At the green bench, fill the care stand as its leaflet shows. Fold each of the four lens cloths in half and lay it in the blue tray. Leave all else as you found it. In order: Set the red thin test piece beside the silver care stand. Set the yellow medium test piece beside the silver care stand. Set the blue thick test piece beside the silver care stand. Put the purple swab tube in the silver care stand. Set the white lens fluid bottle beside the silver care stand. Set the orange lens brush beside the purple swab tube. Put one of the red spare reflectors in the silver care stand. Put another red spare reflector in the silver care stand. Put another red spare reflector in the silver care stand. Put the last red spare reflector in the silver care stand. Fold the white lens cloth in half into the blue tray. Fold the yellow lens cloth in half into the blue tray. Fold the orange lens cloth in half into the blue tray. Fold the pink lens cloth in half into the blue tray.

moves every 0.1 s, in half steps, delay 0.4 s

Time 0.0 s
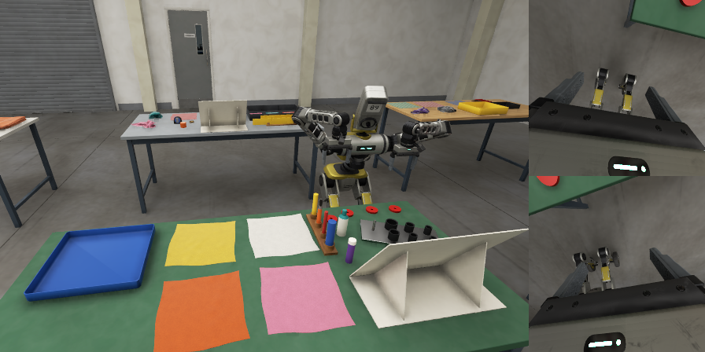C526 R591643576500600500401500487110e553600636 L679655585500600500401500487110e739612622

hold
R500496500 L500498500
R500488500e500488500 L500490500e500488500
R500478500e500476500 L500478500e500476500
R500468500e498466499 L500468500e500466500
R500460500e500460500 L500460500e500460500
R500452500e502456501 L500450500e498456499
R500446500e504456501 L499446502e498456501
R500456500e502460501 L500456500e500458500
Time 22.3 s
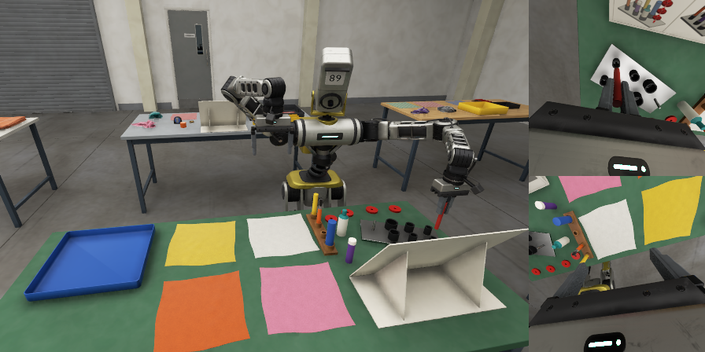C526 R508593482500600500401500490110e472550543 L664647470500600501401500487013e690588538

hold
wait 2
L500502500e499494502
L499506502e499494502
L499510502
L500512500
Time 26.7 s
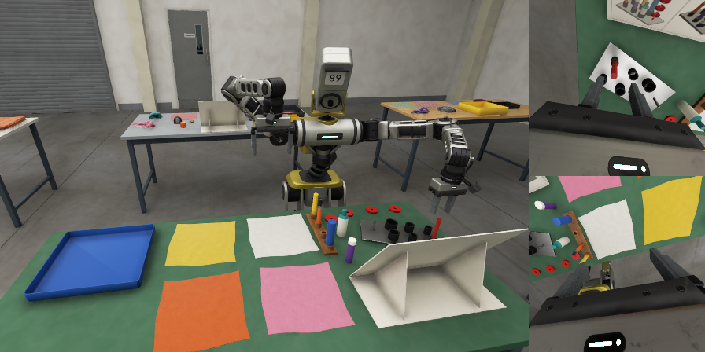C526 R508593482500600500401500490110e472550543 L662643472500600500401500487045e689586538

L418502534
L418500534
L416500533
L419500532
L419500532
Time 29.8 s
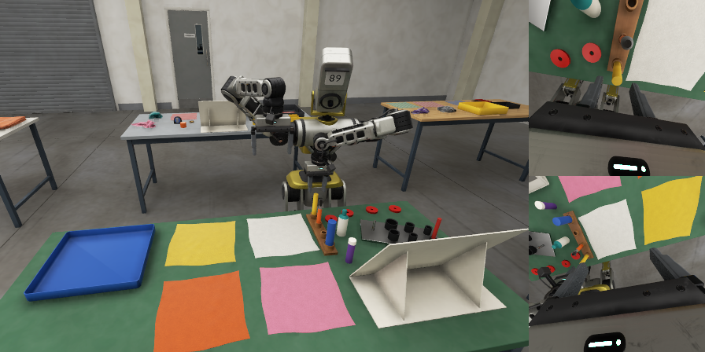C526 R508593482500600500401500490110e472550543 L557649515500600500401500487048e626573511

L499542502
L500532500
L501524498
L500512500
hold
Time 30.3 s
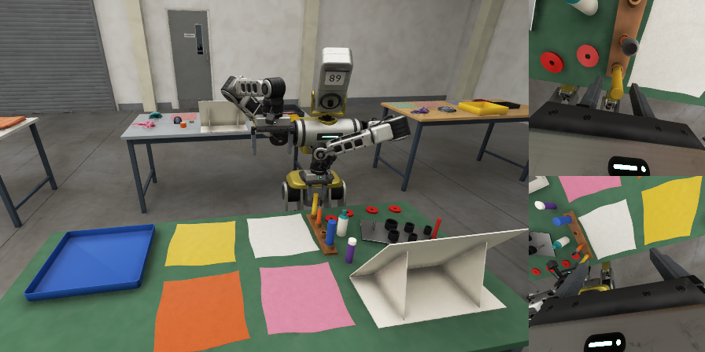C526 R508593482500600500401500490110e472550543 L557659515500600500401500487048e624578509

hold
L500500500500500500460
L500500500500500500460
L500500500500500500460
L500500500500500500481
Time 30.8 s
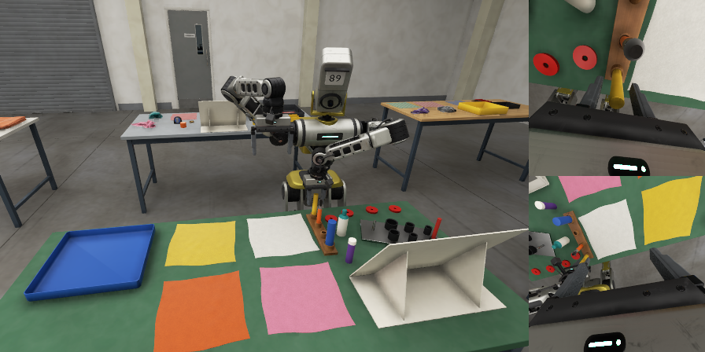C526 R508593482500600500401500490110e472550543 L557664515500600500401500487048e623580508

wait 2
L500484500e501486504
L500464500e506476508
L500444500e514470510
L500428500e518468511
L507420498e521464514
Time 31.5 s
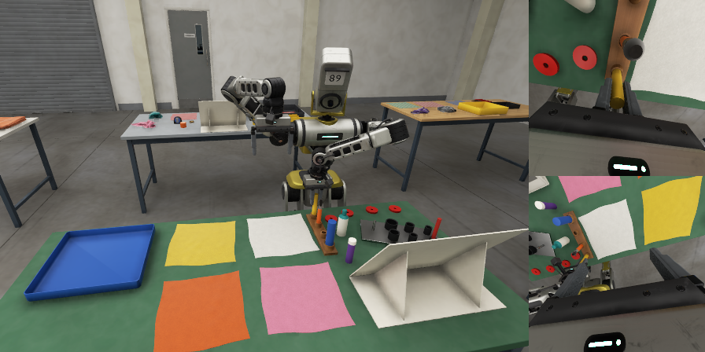C526 R508593482500600500401500490110e472550543 L557663515500600500401500487019e623579509

L514420493e525464515
L528428487
L547440480
L563460474
L573478468
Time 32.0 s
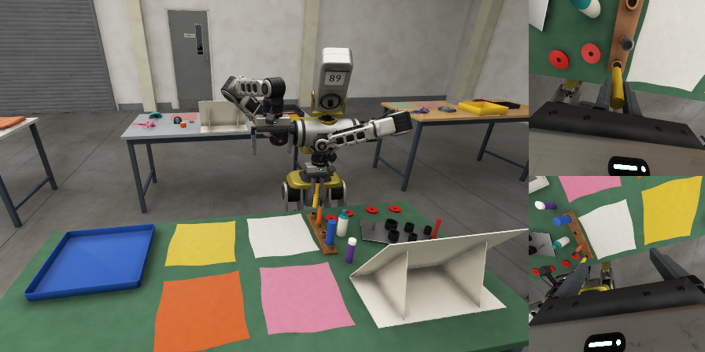C526 R508593482500600500401500490110e472550543 L558645514500600500401500487019e629570512

L575492466
L575498466e570506517
L577500467e567508520
L577500467e567512522
L577500467e562514523
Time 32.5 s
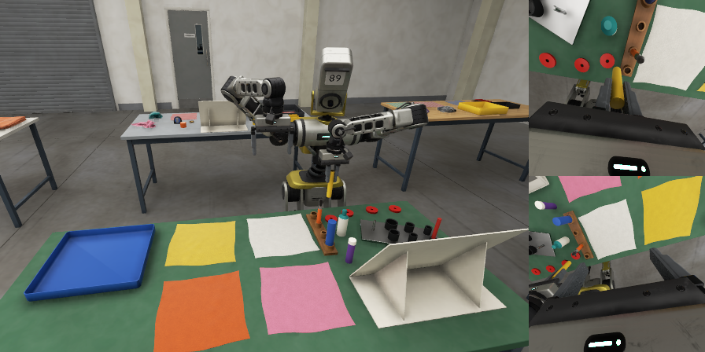C526 R508593482500600500401500490110e472550543 L572633508500600500401500487019e643568515

L578500465e560514524
L578500465e555516525
L577500467e550516528
L575500466e547518527
L575498466e542514528
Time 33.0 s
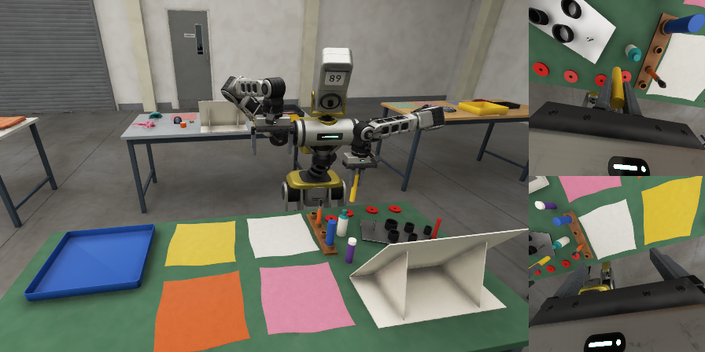C526 R508593482500600500401500490110e472550543 L595633498500600500401500487019e665572522

L577500467e538514527
L577500467e534514526
L577500467e531514525
L578500465e525514521
L577506467e522516518
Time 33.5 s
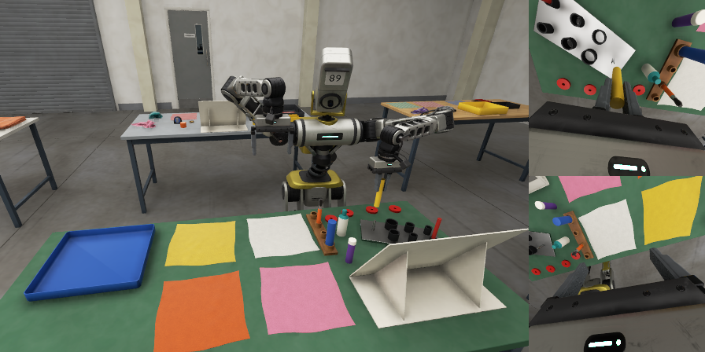C526 R508593482500600500401500490110e472550543 L617633488500600500401500487019e678576529

L573514468e519516515
L561534473
L549554478
L528562487
L512560495
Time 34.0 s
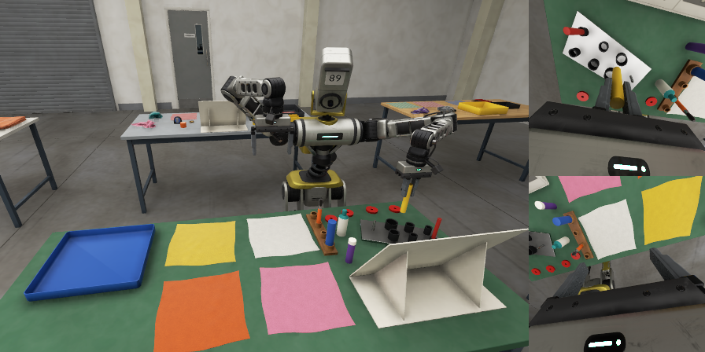C526 R508593482500600500401500490110e472550543 L637634480500600500401500487019e684580534

L502550499
L500536500
L500518500
L500504500
hold
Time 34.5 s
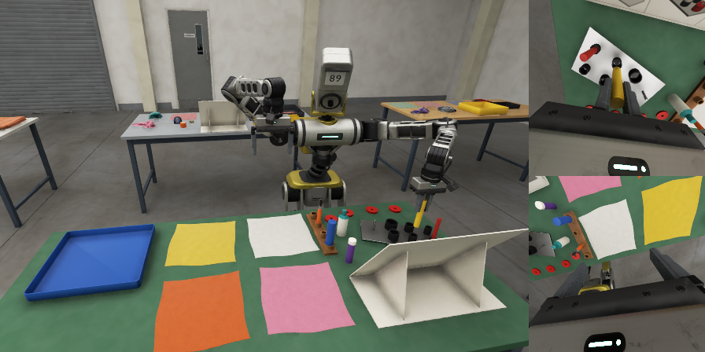C526 R508593482500600500401500490110e472550543 L648649475500600500401500487019e687588535

hold
L498502499
L498504499
L498508501
L499510502
L500510500
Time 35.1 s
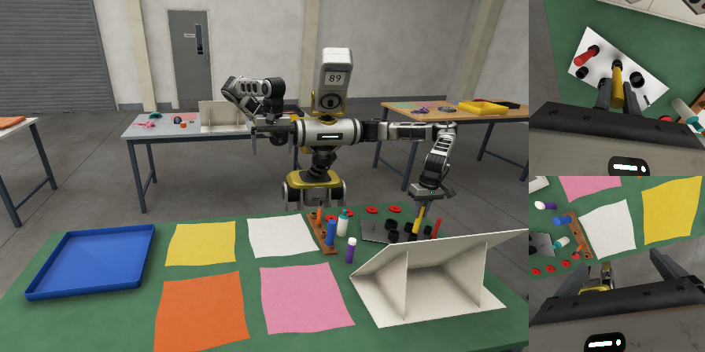C526 R508593482500600500401500490110e472550543 L648653475500600500401500487019e688589535

L500510500
L500510500
L500510500e500498500
L500510500e500498500
L500510500e499502498
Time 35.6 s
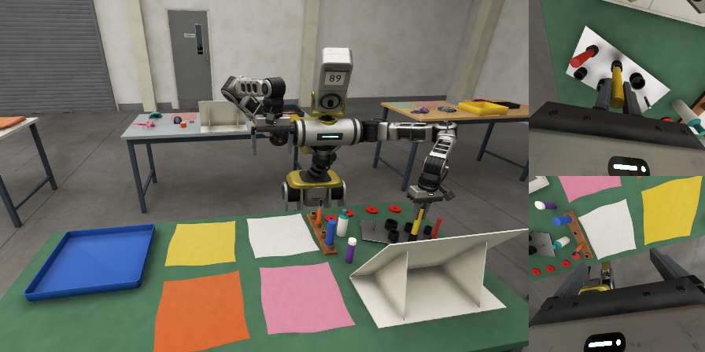C526 R508593482500600500401500490110e472550543 L647655475500600500401500487019e687590534

L500512500e499504498
L500510500
L500510500
L499510502
L500510500
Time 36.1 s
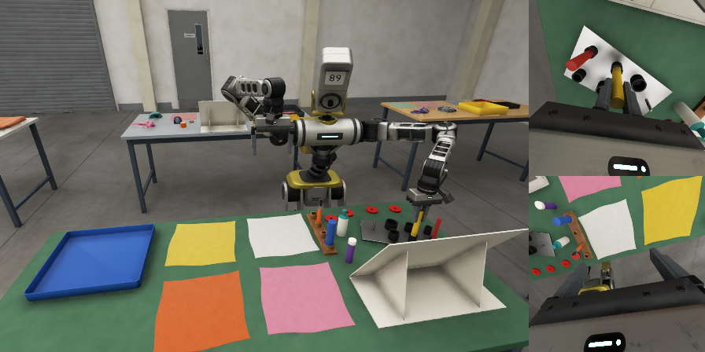C526 R508593482500600500401500490110e472550543 L648658475500600500401500487019e687591534

L500510500
L500510500
L500510500
L498510499
L498510499
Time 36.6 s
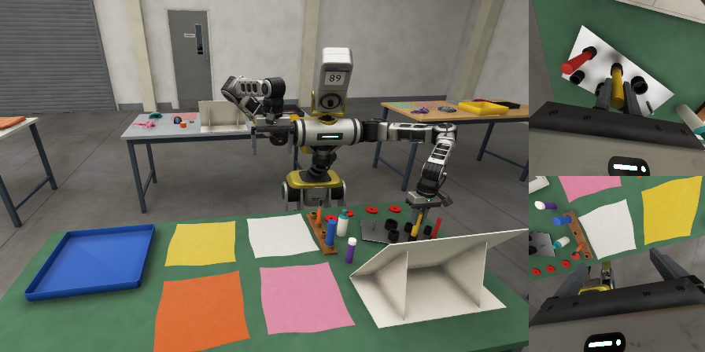C526 R508593482500600500401500490110e472550543 L648661475500600500401500487019e687592534

L499508502
hold
hold
hold
L500502500502500501525
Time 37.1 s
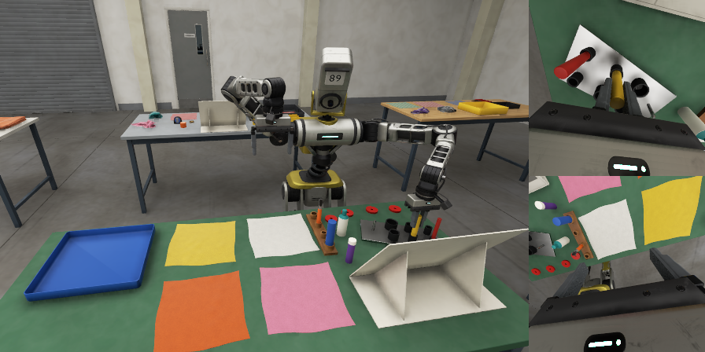C526 R508593482500600500401500490110e472550543 L647664475500600500401500487019e687593533

hold
hold
L499502502
hold
hold
hold
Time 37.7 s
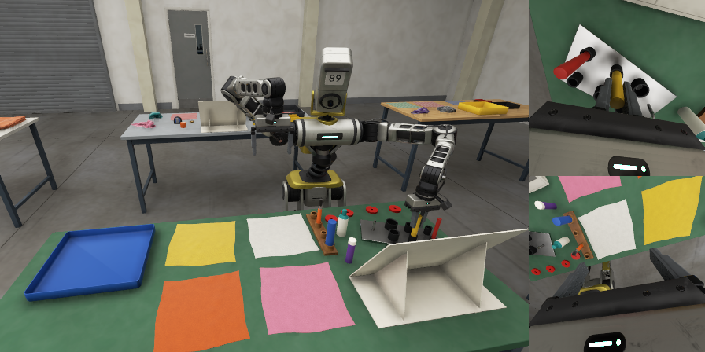C526 R508593482500600500401500490110e472550543 L647664475500600500401500487019e687593533

hold
L500482500
L500462500
L500442500
L498428499e500470508
L488422497e493464502
L476424496e485466494
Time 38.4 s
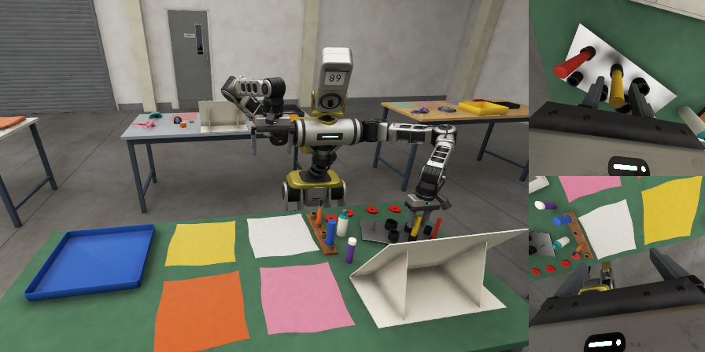C526 R508593482500600500401500490110e472550543 L647661475500600500401500487044e687592534

L454440494500500500500e476472481
L432462492500500500503e465478468
L418482490e455482459
L414496489e451488458
L414500489e449492459
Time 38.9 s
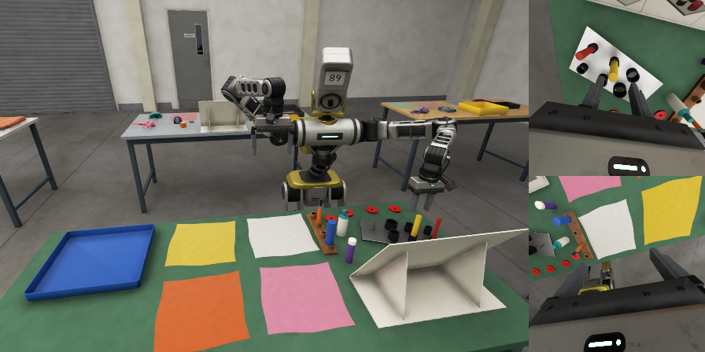C526 R508593482500600500401500490110e472550543 L645643475500600500401500487044e686585534

L414500489500500500503e446494461
L414500489e442494462
L414500489e439494465
L414500489e436494468
L414500489499500502503
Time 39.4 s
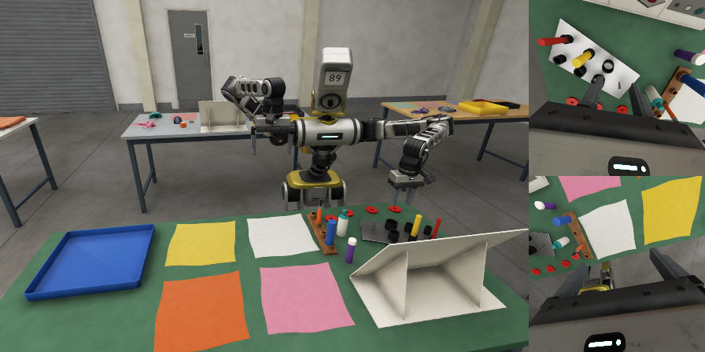C526 R508593482500600500401500490110e472550543 L623638472500600500401500487047e673580523

L414502489
L414502489
L414500489
L416500490500500500503
L416502490e418504488
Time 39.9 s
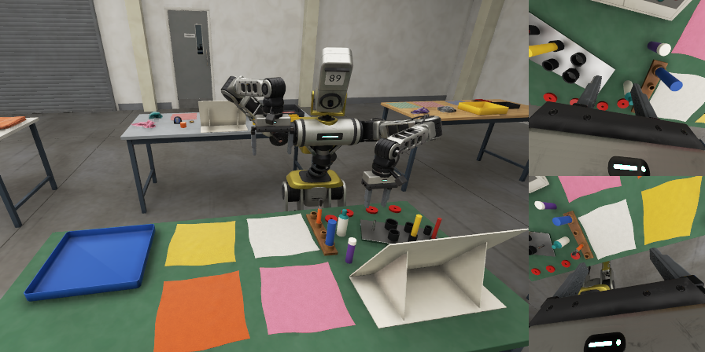C526 R508593482500600500401500490110e472550543 L599638469500600500401500487053e656579514

L418508490e415508492
L434526491e435520495
L454542494e455524496
L476542496
L492534498
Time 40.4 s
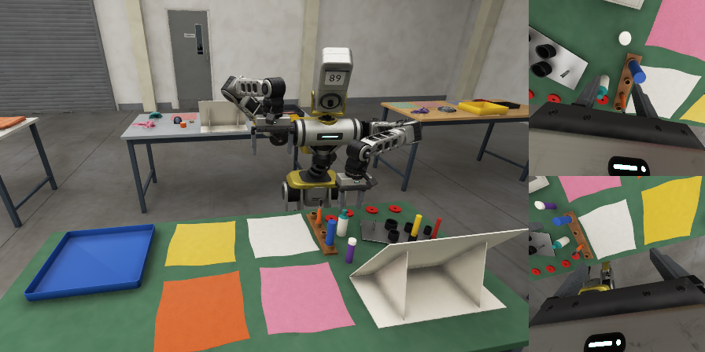C526 R508593482500600500401500490110e472550543 L573638466500600501401500487056e629581508

L498518499
hold
hold
hold
L500512500
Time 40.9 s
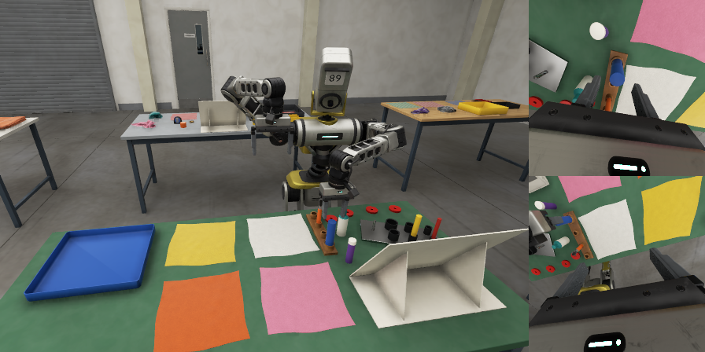C526 R508593482500600500401500490110e472550543 L564647465500600501401500487056e622586507

L500524500
L500536500
L500544500
L499548502
L500542500
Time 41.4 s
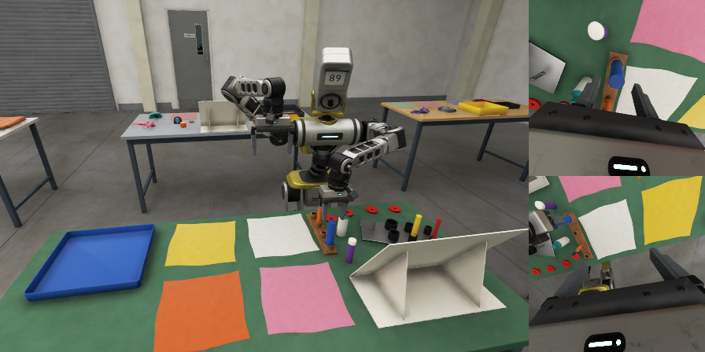C526 R508593482500600500401500490110e472550543 L564651465500600500401500487056e622588506

L500532500
L500524500
hold
L500504500
L500500500500500500460
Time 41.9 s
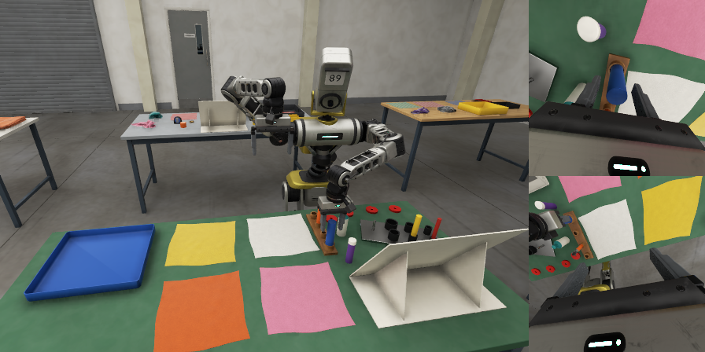C526 R508593482500600500401500490110e472550543 L564662465500600500401500487056e622594505

L500500500500500500460
L500498500500500500460
L500498500500500500490
L500500500500500500490
L500500500500500500490
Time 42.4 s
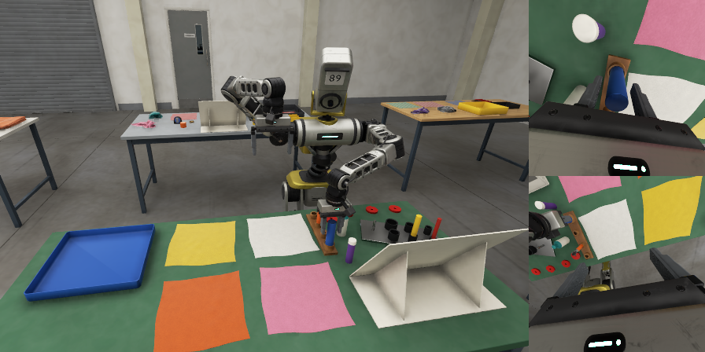C526 R508593482500600500401500490110e472550543 L564664465500600500401500487035e622595505

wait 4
L500482500
L500462500e499476502
L500442500e502460507
L504430501
L524428504
L545438510
L567462514
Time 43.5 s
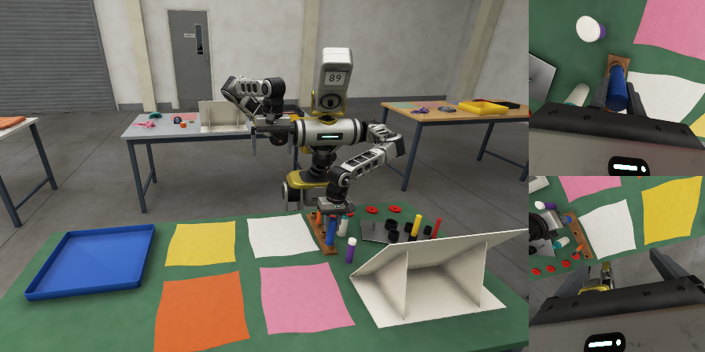C526 R508593482500600500401500490110e472550543 L564660465500600500401500487029e622593506

L578484517500500500500
L584496519e585486515
L584500519e580486519
L584500519
L585500517
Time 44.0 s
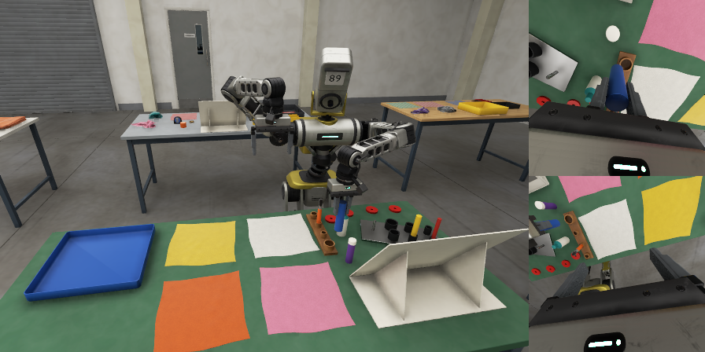C526 R508593482500600500401500490110e472550543 L575643468500600500401500487029e638582508

L585500517
L584500519
L584500519e568498539
L584500519e563496542
L584500519
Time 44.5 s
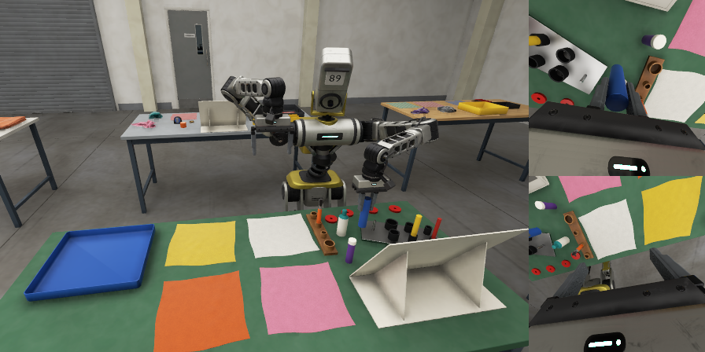C526 R508593482500600500401500490110e472550543 L599643472500600500401500487029e660581515

L580504517
L565520513
L545536510
L523540506
L508534502
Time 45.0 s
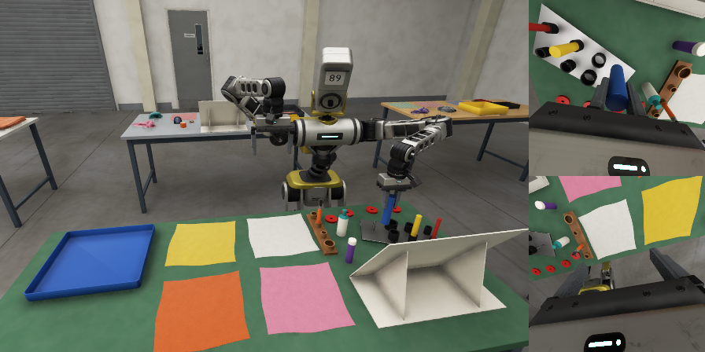C526 R508593482500600500401500490110e472550543 L622643478500600500401500487029e678582526

L500518500
hold
hold
hold
L500500500
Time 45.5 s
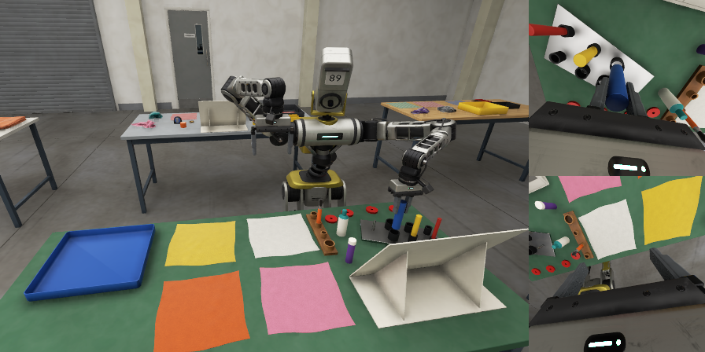C526 R508593482500600500401500490110e472550543 L631652479500600500401500487029e682587529

hold
L500504500
L500506500
L499508502
L499510502
L500512500
L500510500e497498497
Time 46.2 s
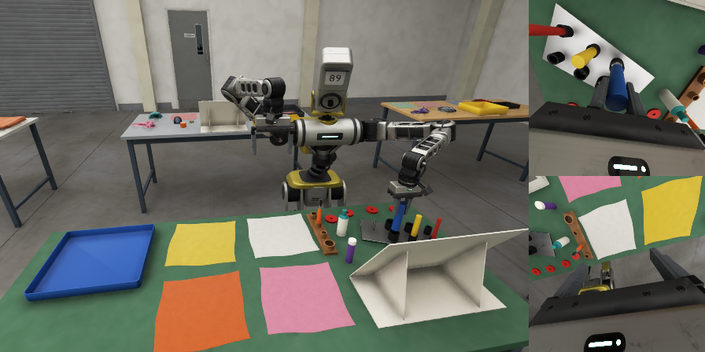C526 R508593482500600500401500490110e472550543 L631653479500600500401500487029e682587529

L500510500
L500510500
L500510500
L500510500
L500510500
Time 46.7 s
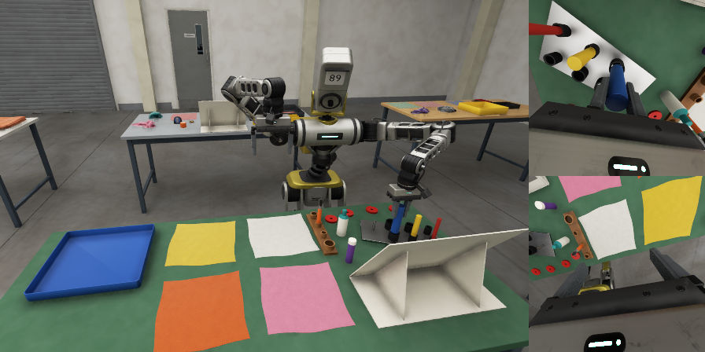C526 R508593482500600500401500490110e472550543 L631656480500600500401500487029e682587529

L500510500
L500510500
L500510500
L500510500
L500510500
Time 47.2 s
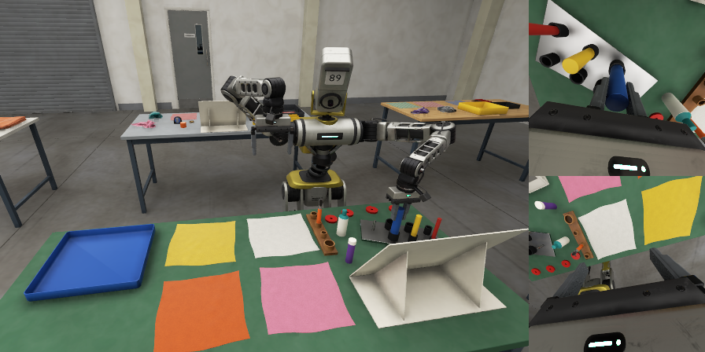C526 R508593482500600500401500490110e472550543 L631659480500600500401500487029e682589528

L500510500
L500508500
L500508500
L500510500
hold
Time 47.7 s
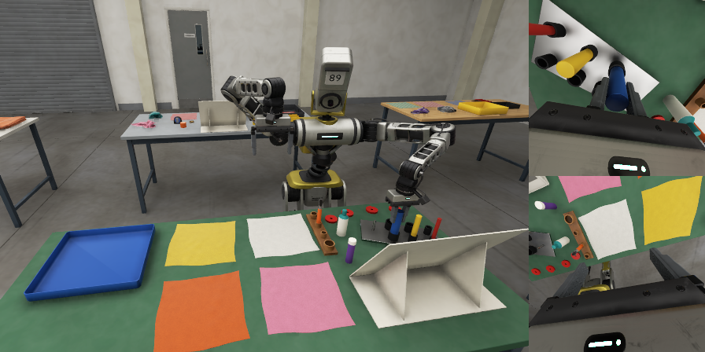C526 R508593482500600500401500490110e472550543 L631662480500600500401500487029e682590528

hold
hold
L500504500500500500521
hold
L500502500
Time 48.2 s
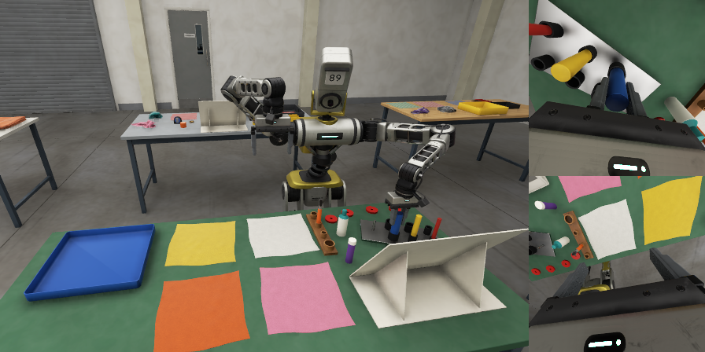C526 R508593482500600500401500490110e472550543 L631664479500600500401500487029e682591527

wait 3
L500484500
L500464500
L500446500
L498432499e498466508
L489428493
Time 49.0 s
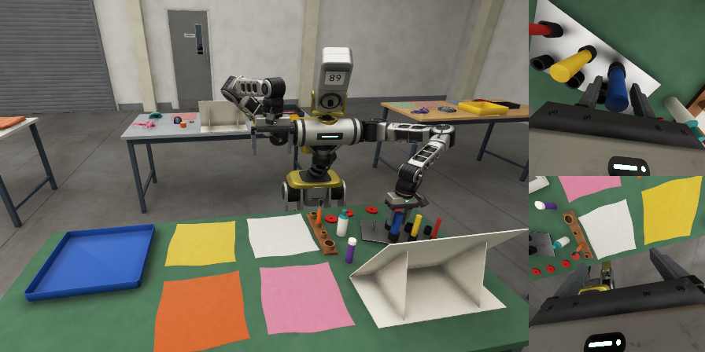C526 R508593482500600500401500490110e472550543 L631664480500600500401500487050e682591527

L475434485
L453458475
L437482464
L430496458
L428500458e433494457
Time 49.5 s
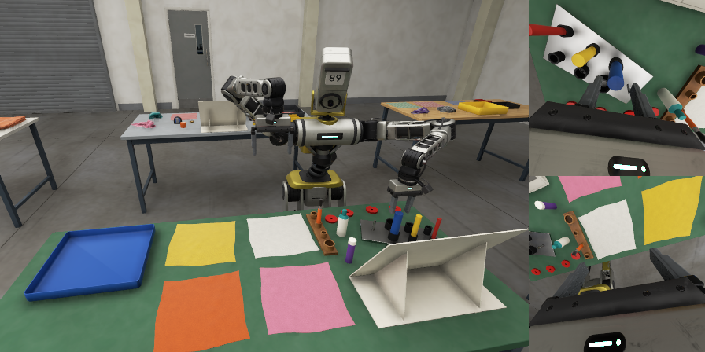C526 R508593482500600500401500490110e472550543 L629647478500600500401500487050e680583528

L428500458
L430500458498500499503
L430502460
L430500458
L430500458499500502500
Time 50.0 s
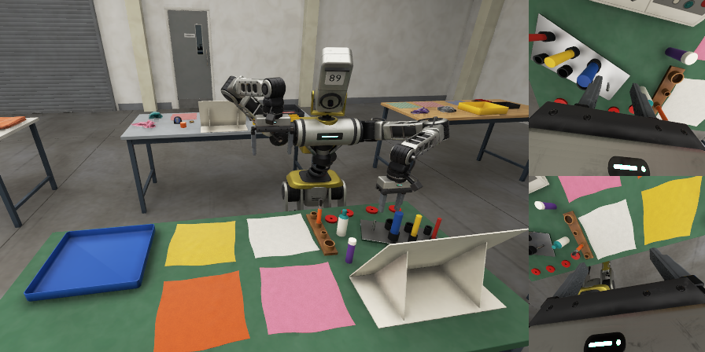C526 R508593482500600500401500490110e472550543 L611643468500600500401500487050e662581516

L430502460
L432510461e411514484
L438522462
L456538472
L476550483
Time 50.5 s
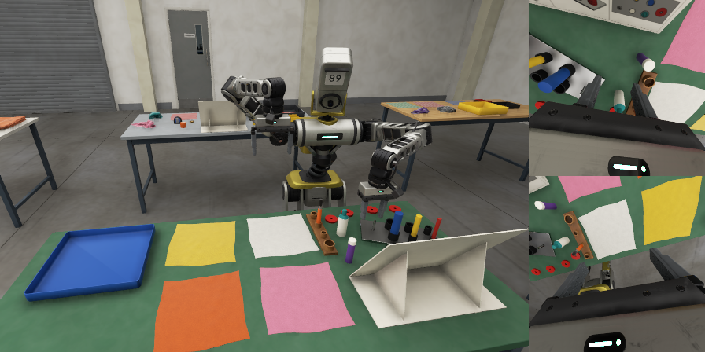C526 R508593482500600500401500490110e472550543 L592643457500600501401500487053e640585507

L490546491
L496534499
L500518500
hold
hold
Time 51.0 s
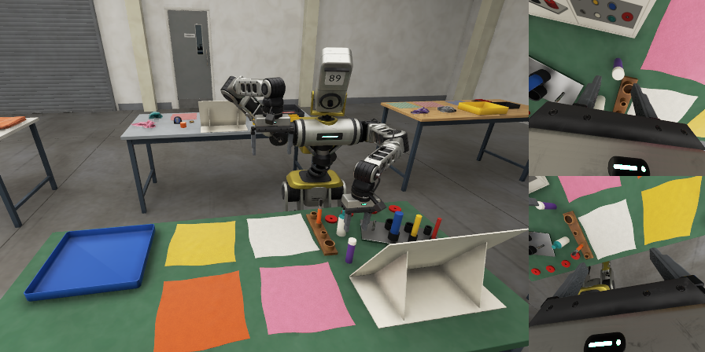C526 R508593482500600500401500490110e472550543 L579652450500600501401500487053e624593505

hold
L502512501
L502524501
L502538501
L500548500
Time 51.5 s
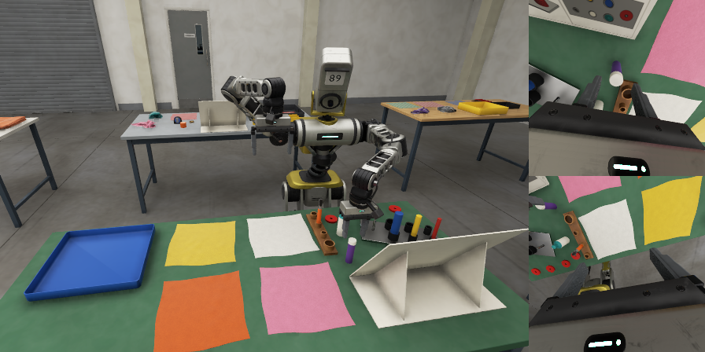C526 R508593482500600500401500490110e472550543 L579655449500600500401500487053e624594505

L500550500
L500544500
L500534500e496512499
L500524500
L500512500
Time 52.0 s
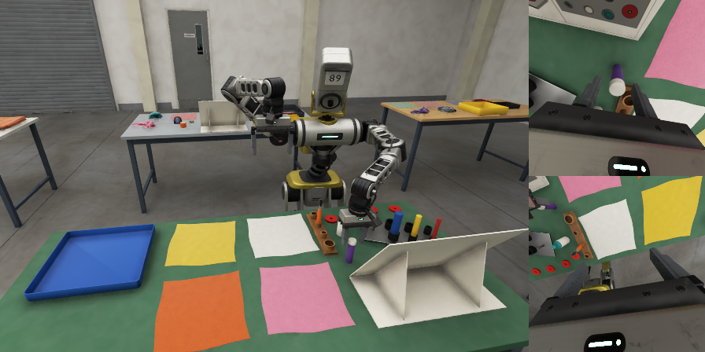C526 R508593482500600500401500490110e472550543 L579666450500600500401500487053e624600505

hold
hold
L500500500500500500460
L500500500500500500460
L500500500500500500460
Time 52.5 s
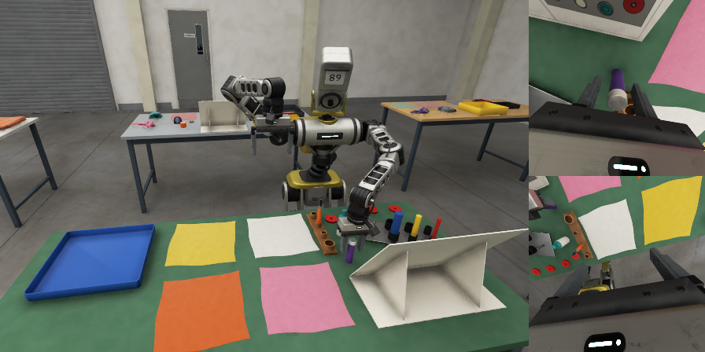C526 R508593482500600500401500490110e472549543 L579672450500600500401500487053e624603505

L500500500500500500474
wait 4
L500482500
L500462500
L500442500
L502428501
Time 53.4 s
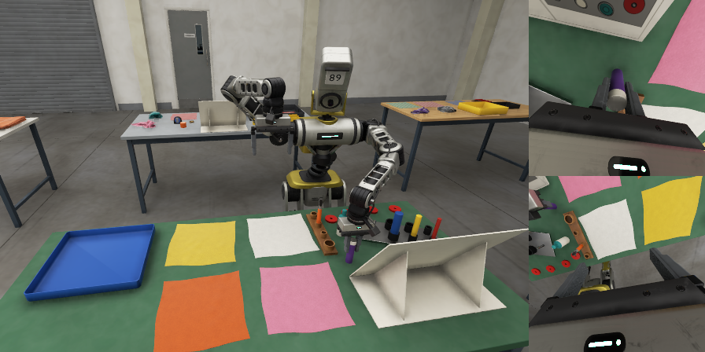C526 R508593482500600500401500490110e472549543 L579672450500600500401500487025e624603505

L509418505
L514416510e521448506
L525420515e533446509
L537426523e549450511
L550438528
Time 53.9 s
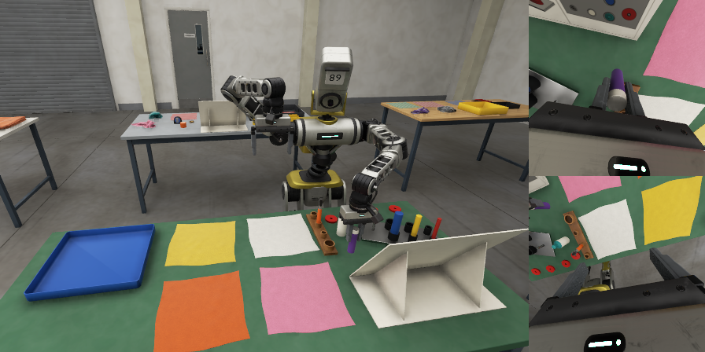C526 R508593482500600500401500490110e472549543 L580655450500600500401500487025e626594505

L559450535
L566464539
L572478542
L575490543e580484532
L575496543e577486537
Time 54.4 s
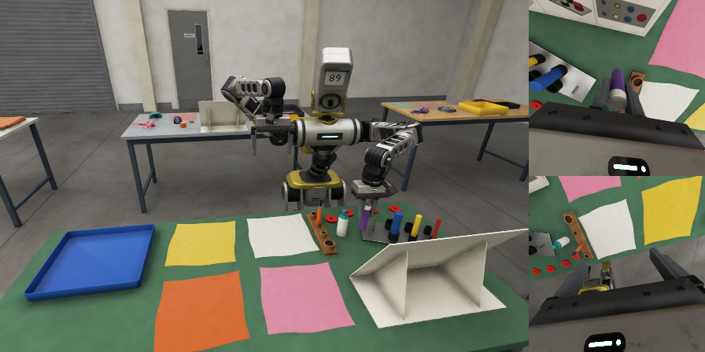C526 R508593482500600500401500490110e472550543 L591636457500600499401500487025e642581509

L575498545
L575500543
L575500543
L575500543
L575500543e560502554
